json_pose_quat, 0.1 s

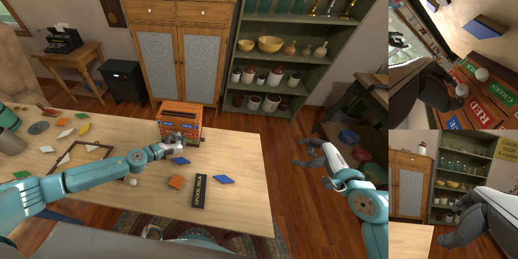R 452 -309 202, 51 43 -74, 85 -35 38, 41, tips 15 8 124, 15 85 125, 6 43 74. L 521 147 118, 98 2 -20, 2 99 15, 15, tips 14 -27 124, 16 -69 125, 6 -44 74. Base. Camera 122 12 651, 64 10 -76, 15 -99 0
{"right": {"position": [0.452, -0.309, 0.202], "rotation": [0.015, -0.740, -0.569, -0.358], "gripper": 0.041, "thumb": [0.015, 0.008, 0.124], "index": [0.015, 0.085, 0.125], "middle": [0.006, 0.043, 0.074]}, "left": {"position": [0.521, 0.147, 0.118], "rotation": [0.630, 0.055, 0.773, 0.055], "gripper": 0.015, "thumb": [0.014, -0.027, 0.124], "index": [0.016, -0.069, 0.125], "middle": [0.006, -0.044, 0.074]}, "base": [0.000, 0.000, 0.000]}

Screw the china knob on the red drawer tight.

{"right": {"position": [0.453, -0.309, 0.202], "index": [0.015, 0.086, 0.125], "middle": [0.006, 0.044, 0.075]}, "left": {"position": [0.522, 0.147, 0.115], "rotation": [0.632, 0.018, 0.775, 0.011], "gripper": 0.017, "thumb": [0.015, -0.025, 0.124], "middle": [0.006, -0.043, 0.074]}}
